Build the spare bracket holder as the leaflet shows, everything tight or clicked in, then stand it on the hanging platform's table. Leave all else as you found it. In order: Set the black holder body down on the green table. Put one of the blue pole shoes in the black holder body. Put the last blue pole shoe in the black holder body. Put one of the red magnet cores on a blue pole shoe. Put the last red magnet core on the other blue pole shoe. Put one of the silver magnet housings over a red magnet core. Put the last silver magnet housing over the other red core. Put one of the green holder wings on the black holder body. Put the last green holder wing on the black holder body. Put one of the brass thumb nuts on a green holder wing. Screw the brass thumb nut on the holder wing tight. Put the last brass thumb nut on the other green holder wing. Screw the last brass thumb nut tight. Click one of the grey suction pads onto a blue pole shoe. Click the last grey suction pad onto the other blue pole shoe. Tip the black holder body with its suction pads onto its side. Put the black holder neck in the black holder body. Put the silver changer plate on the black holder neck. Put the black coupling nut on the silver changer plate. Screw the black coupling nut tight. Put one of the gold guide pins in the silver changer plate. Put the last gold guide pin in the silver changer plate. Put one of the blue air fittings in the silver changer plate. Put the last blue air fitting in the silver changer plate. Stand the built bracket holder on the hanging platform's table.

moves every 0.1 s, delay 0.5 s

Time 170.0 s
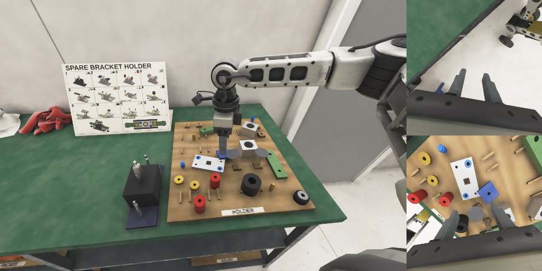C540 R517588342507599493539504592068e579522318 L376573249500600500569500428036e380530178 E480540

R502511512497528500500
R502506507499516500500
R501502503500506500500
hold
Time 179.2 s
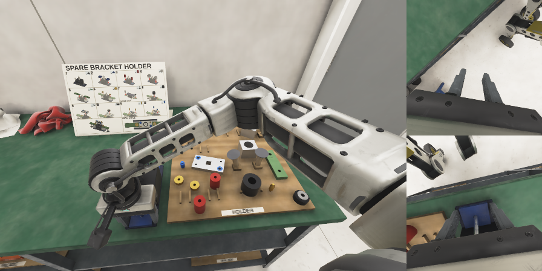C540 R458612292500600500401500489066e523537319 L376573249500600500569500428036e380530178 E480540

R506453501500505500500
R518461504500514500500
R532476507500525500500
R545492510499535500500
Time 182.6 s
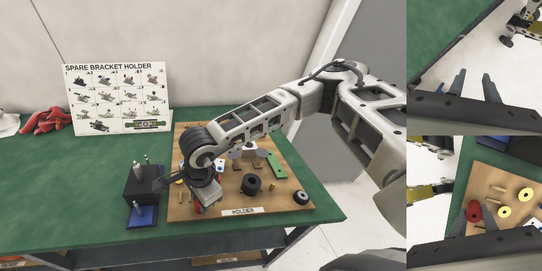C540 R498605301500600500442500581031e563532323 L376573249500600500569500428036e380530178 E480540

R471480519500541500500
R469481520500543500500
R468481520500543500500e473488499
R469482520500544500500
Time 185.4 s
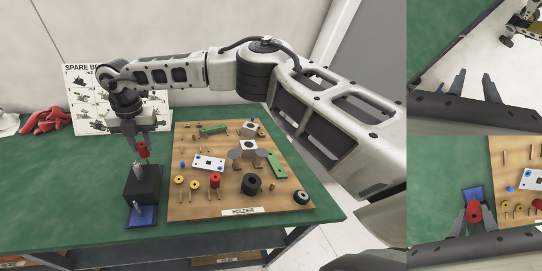C540 R454584333500600500599500511031e524522319 L376572249500600500569500428036e380530178 E480540

R499503499
R499503500
R500504500
R500505500
R500505500
R500505500
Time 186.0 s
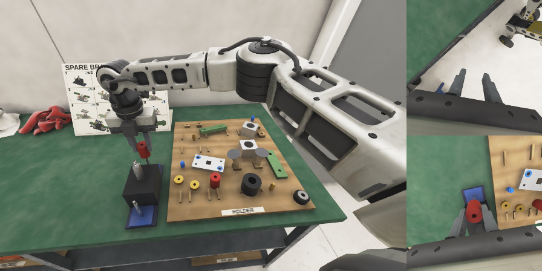C540 R454585333500600500599500511031e524523319 L376572249500600500569500428036e380530178 E480540

R500505500
R500505500
R500505500
R500504500
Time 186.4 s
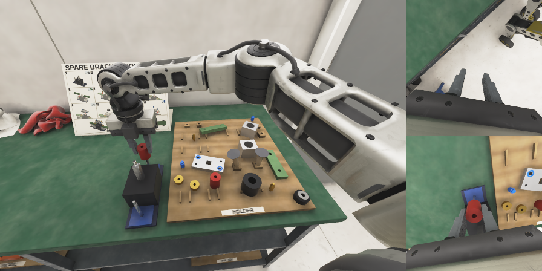C540 R454587333500600500599500511031e524524319 L376572249500600500569500428036e380530178 E480540

hold
hold
hold
R500508500
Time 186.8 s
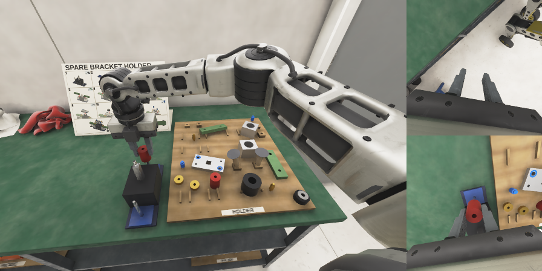C540 R454590333500600500599500511031e524525319 L376572249500600500569500428036e380530178 E480540

R500517500
R501524500
R500526500
R500521500
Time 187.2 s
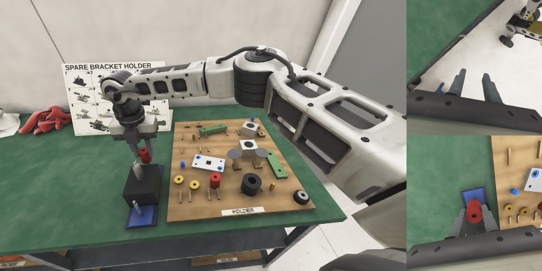C540 R454591333500600500599500511031e524525319 L376572249500600500569500428036e380530178 E480540

R500513500
R500505499
hold
hold
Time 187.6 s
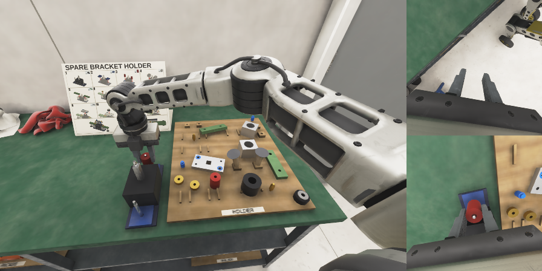C540 R454600333500600500599500511031e523531319 L376572249500600500569500428036e380530178 E480540

R500500500500500500515
hold
hold
hold
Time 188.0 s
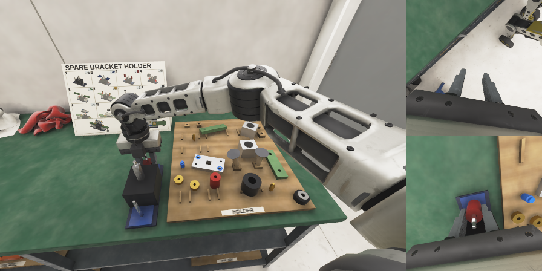C540 R454604333500600500599500511031e523533319 L376572249500600500569500428036e380530178 E480540

R500498500
R500488500
R500475500
R502460500
R507454498500498500500
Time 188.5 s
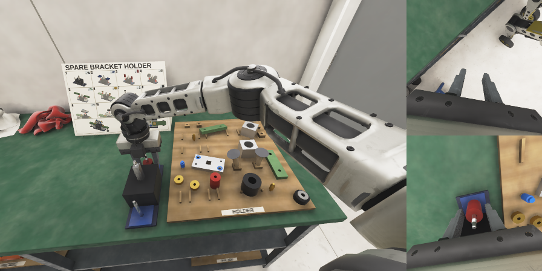C540 R454604333500600500599500511046e523532319 L376572249500600500569500428036e380530178 E480540

R525469494500484500500
R543491490500469500500
R554505488500463500500e555494510
R558511485500461500500
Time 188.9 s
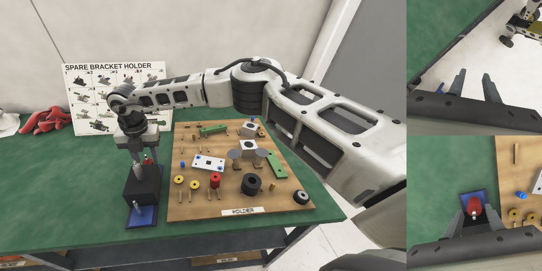C540 R454593333500600500599500511046e524527319 L376572249500600500569500428036e380530178 E480540

R559514485499460500500
R559514485499460499500
R557513485500461499500
R553513486500463499500
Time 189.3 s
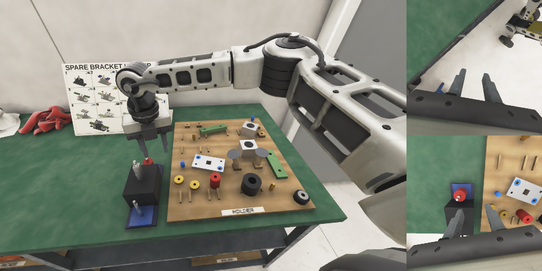C540 R474587328499600501584500554046e542521323 L376572249500600500569500428036e380531178 E480540

R541511489499472499500
R527507493499482499500
R513503496499490500500
hold
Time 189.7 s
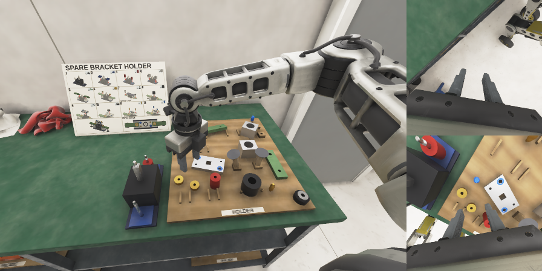C540 R496592323499600501546500589046e567523322 L376573249500600500569500428036e380530178 E480540

R501501500
hold
R500501500
R499507500
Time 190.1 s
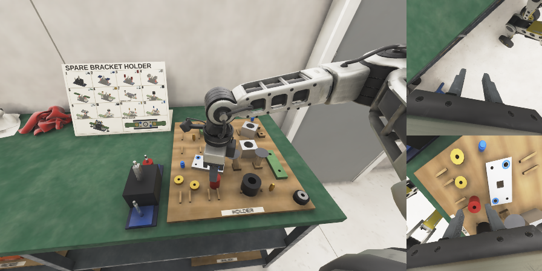C540 R509595319499600500516500599046e580525318 L376573249500600500569500428036e380530178 E480540

R499513501
R500517501
R500518500e495503502
R500516499e495502502
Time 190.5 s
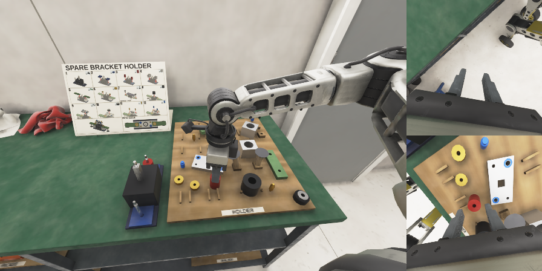C540 R509595319499600500516500599046e580525318 L376573249500600500569500428036e380530178 E480540

R500512500e498506501 Le500501500
R500508500
hold
hold
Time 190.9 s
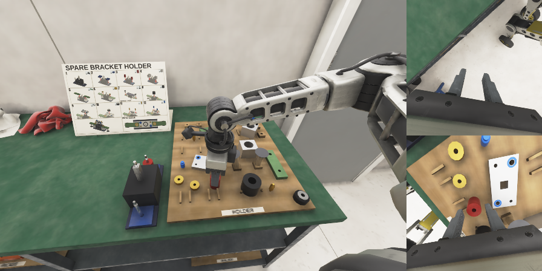C540 R509602319500600499516501599046e579528319 L376573249500600500569500428036e380530178 E480540

hold
R501500500500500499460
R501500500500500499460
R500500500500500500460
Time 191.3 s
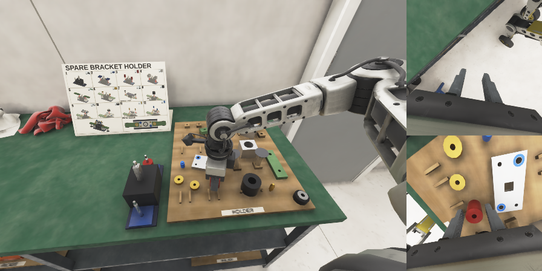C540 R509606319499600500516500599046e578530319 L376573249500600500569500428036e380531178 E480540

R500500500500500500490
R500498500500500500490
R499489500500500500490
R497479499500498500500
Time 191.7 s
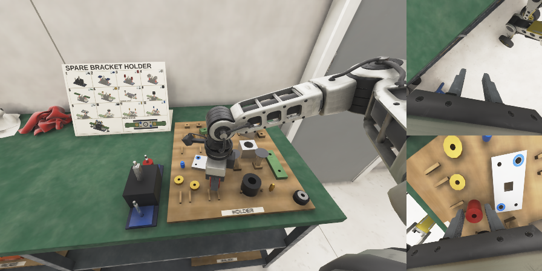C540 R509606319500600500516500599031e578530320 L376573249500600500569500428036e380531178 E480540

R486475495500486500500
R473475490500472500500
R464478486500463500500
R460481485500459500500
R458483484500458500500e456489506
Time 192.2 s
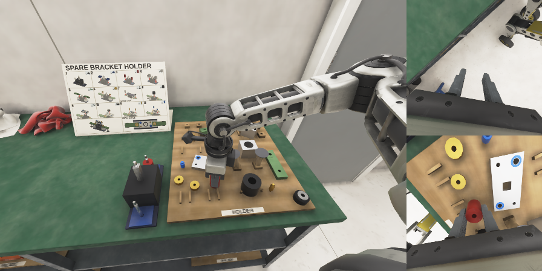C540 R508600319500600500512500599031e578528319 L376573249500600500569500428036e380531178 E480540

R458483484500458501500
R459483484500457501500
R459483485500457500500
R459483485500457500500
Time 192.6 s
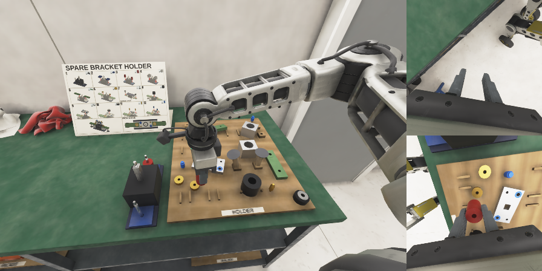C540 R492590313501600500456500590031e564523323 L376573249500600500569500428036e380531178 E480540

R459484485500458501500
R463488485500461501500
R469493487500466500500
R481504493500480500500
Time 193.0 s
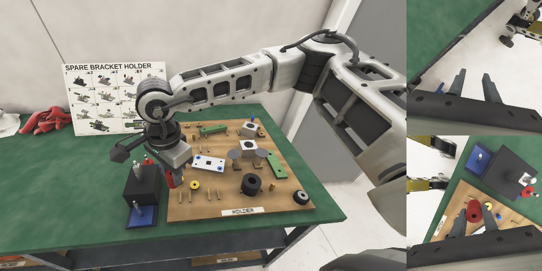C540 R473583306501600500410501544031e545520323 L376572249500600500569500428036e380531178 E480540

R493513498
R499511500500499501500
hold
hold
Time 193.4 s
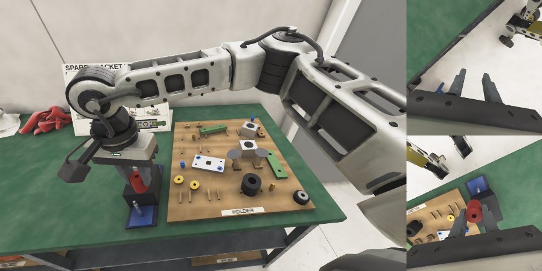C540 R459579300500600500400500495031e529520320 L376573249500600500569500428036e380531178 E480540

hold
R501501495
R501503490
R501505490
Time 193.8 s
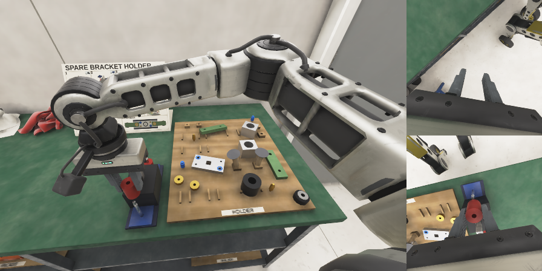C540 R458583299500600500401500489031e527522320 L376573249500600500569500428036e380531178 E480540

R501506494
R501504497
hold
hold
hold
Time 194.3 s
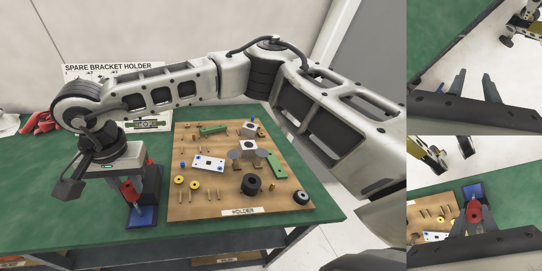C540 R458584296500600500401500489031e526523319 L376573249500600500569500428036e380531178 E480540

R500501500
R499503500
R499505500
R500505500
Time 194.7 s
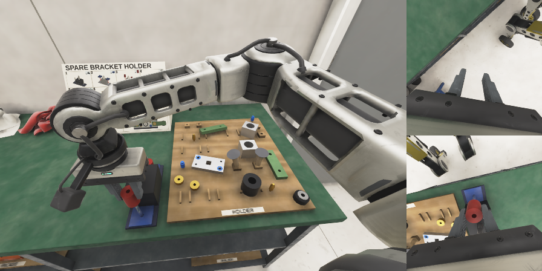C540 R458585295500600500401500489031e526523319 L376573249500600500569500428036e380531178 E480540

R500505500
R500505500
R500505500
R500504500
R500505500e497500499
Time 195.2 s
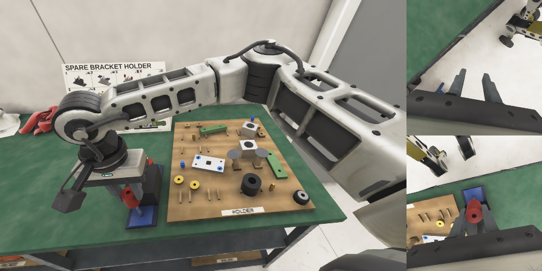C540 R458587296500600500401500489031e526524319 L376573249500600500569500428036e380531178 E480540

R500505500e497500499
R500503500e500500500
hold
R500500500
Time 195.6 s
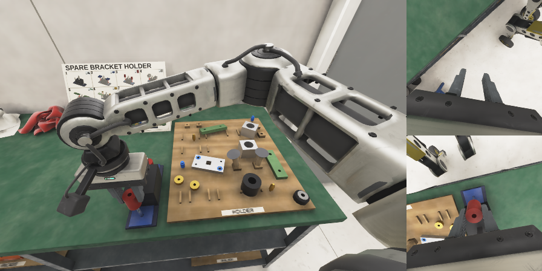C540 R458589296500600500401500489031e526525319 L376573249500600500569500428036e380531178 E480540

hold
hold
R500508500
R500517500
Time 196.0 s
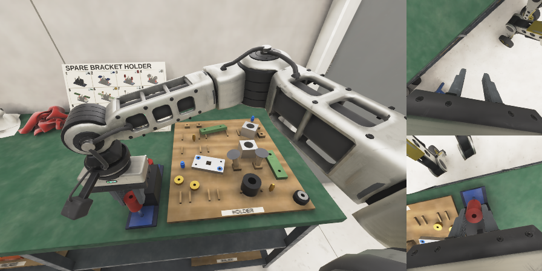C540 R458591296500600500401500489031e525526319 L376573249500600500569500428036e380531178 E480540

R500524500
R500527500
R500522500
R500513500
R500505500
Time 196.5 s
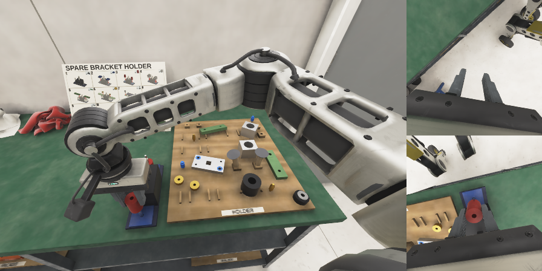C540 R458595296500600500401500489031e525528319 L376573249500600500569500428036e380531178 E480540

hold
R500500500
hold
R500501500500500500540
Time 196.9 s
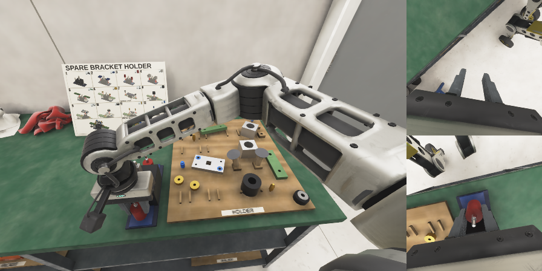C540 R458605296500600500401500489031e524533319 L376573249500600500569500428036e380531178 E480540

R500501500500500500540
R500500500500500500529
hold
R500498500
R500488500
R500474500
